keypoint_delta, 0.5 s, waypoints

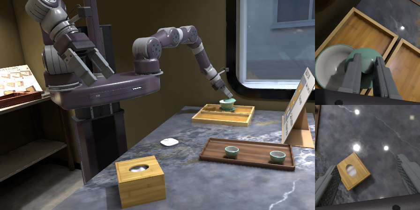R -156 86 647, 57 81 -13, -24 0 -97, 94. L 416 379 1517, 62 79 -3, -4 -1 -100, 22. Base. Camera 503, -2 26 97, 100 8 0

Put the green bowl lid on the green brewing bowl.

R500500501500500499500500499 L497495543503500525496500505 B500500500
